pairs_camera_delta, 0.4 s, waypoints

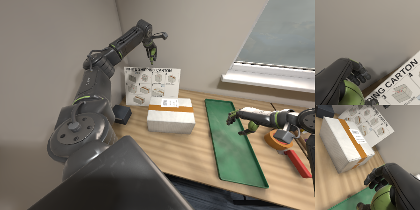R 343 99 462, -2 65 76, -46 -68 57, 40, tips 15 20 125, 21 74 126, 4 74 126, -13 75 122, -28 77 109. L -29 -304 724, -1 70 71, -21 69 -69, 44, tips 15 -17 124, 21 -76 125, 4 -77 125, -12 -76 121, -27 -79 109. Base. Head 45 47. Camera 651, 0 -68 -74

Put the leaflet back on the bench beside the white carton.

R: position x=+0 y=+0 z=+0 grip=+1 thumb thumb_x=-1 thumb_y=+0 thumb_z=-1 index index_x=+0 index_y=-1 index_z=+0 middle middle_x=+0 middle_y=+0 middle_z=+0 ring ring_x=+0 ring_y=+0 ring_z=+0 | L: position x=-4 y=+12 z=+35 rotation rx=-7.3 ry=-1.6 rz=+0.8 grip=-4 thumb thumb_x=+0 thumb_y=-4 thumb_z=+0 index index_x=+0 index_y=+2 index_z=+0 middle middle_x=+0 middle_y=+1 middle_z=+0 ring ring_x=+0 ring_y=+1 ring_z=+0 little little_x=+0 little_y=+1 little_z=+0 | base forward=+0 left=+0 turn_left=+0.0
